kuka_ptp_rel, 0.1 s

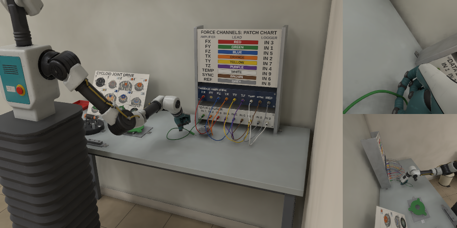R joints 13 33 80 32 -56 -18, 505 -482 23, 3 -20 -98, 99 16 0, 0, tips 17 35 106, 21 49 107, 6 44 64, -10 42 58, -21 41 52. Torso joints 439. Base. Camera -932 -1103 736, 84 40 -36, 41 -91 -5

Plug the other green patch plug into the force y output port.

PTP_REL {A1 0.27, A2 1.10, A3 2.11, A4 1.91, A5 -2.08, A6 -1.12}
SET_middle({middle_x 0.0, middle_y -0.2, middle_z 1.0})
